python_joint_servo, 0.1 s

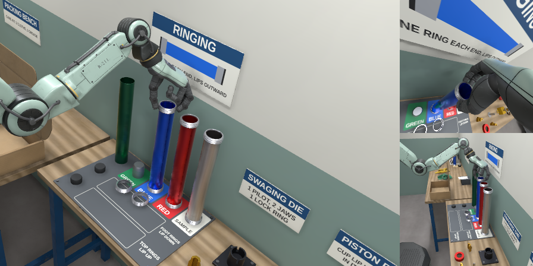R joints -6 37 85 -19 -90 27, 779 28 358, 0 0 -100, 90 -44 0, 54, tips 19 20 149, 31 93 150, 8 93 150, -13 52 67. Torso joints 790. Camera 150 -728 918, 61 57 -55, 76 -63 18
arm.servo_j([-0.111, 0.645, 1.491, -0.332, -1.567, 0.469])
arm.gripper.move(0.054)
arm.move_thumb(0.019, 0.020, 0.149)
arm.move_index(0.031, 0.093, 0.150)
arm.move_middle(0.008, 0.093, 0.150)
arm.move_ring(-0.013, 0.052, 0.067)
torso.move(0.790)

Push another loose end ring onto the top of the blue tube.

arm.servo_j([-0.112, 0.644, 1.490, -0.332, -1.566, 0.469])
arm.gripper.move(0.060)
arm.move_thumb(0.019, 0.017, 0.149)
arm.move_index(0.031, 0.097, 0.150)
arm.move_middle(0.008, 0.097, 0.150)
